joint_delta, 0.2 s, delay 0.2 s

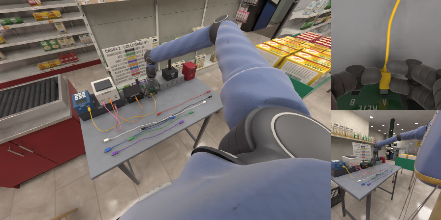R joints 95 48 -121 88 -58 3 46, 831 -419 37, 8 5 -100, 10 99 5, 7, tips 0 -17 158, 15 10 159, -15 15 160. Torso joints 850. Base. Head -36 50. Camera 121 -54 781, 52 -38 -77, -59 -81 0

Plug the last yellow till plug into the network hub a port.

R498496501491500502497493t500514492i500489495m500488494 B500500500
